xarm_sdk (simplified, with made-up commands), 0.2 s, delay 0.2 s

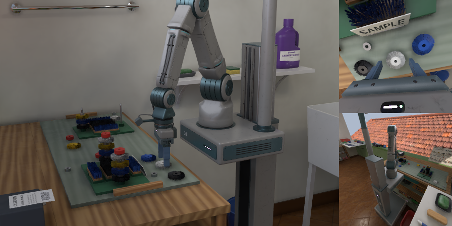R 370 173 922, 1 0 -100, -17 -99 0, 75. Base. Camera 896 1451 1465, -38 -89 -26, -92 40 -2
arm.set_servo_cartesian([370.5, 172.6, 921.9, 179.9, -0.3, -9.8])
arm.set_gripper_position(580)
base.move(0.0, 0.0, 0.0)

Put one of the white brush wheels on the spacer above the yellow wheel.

arm.set_servo_cartesian([370.5, 171.0, 907.6, 180.0, -0.5, -9.7])
